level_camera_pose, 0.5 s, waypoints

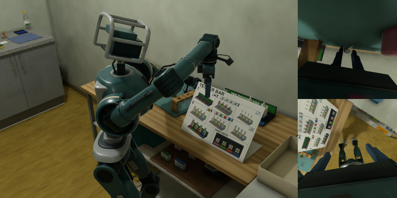R 226 627 1162, 0 100 0, -13 0 -99, 110. L 367 1050 1924, 81 57 13, -16 0 99, 26. Base. Camera 1073, -2 50 87, 100 4 0
R556657541500600500487500401110 L592762731581557513484500599026 B500500500

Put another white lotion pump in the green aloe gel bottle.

R557657541 L592764731581557513485500599001
